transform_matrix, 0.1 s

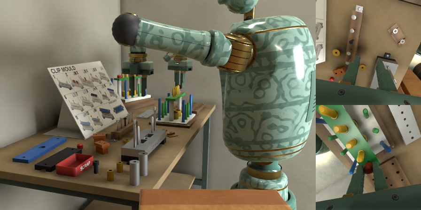R 446 -204 976, 0 0 -100, 99 -17 0, 19. L 461 157 991, 1 0 -100, -99 -17 -1, 34. Base. Camera -177 1209 1198, 45 -87 -20, -88 -47 1
right matrix: 0.171 0.985 -0.002 0.446 0.985 -0.171 0.002 -0.204 0.001 -0.002 -1.000 0.976; gripper: 0.019
left matrix: 0.168 -0.986 0.006 0.461 -0.986 -0.168 -0.003 0.157 0.004 -0.006 -1.000 0.991; gripper: 0.034
base: 0.000 0.000 0.000

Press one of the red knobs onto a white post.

right matrix: 0.171 0.985 -0.002 0.446 0.985 -0.171 0.002 -0.204 0.002 -0.002 -1.000 0.974; gripper: 0.000
left matrix: 0.168 -0.986 0.006 0.461 -0.986 -0.168 -0.002 0.157 0.003 -0.006 -1.000 0.991
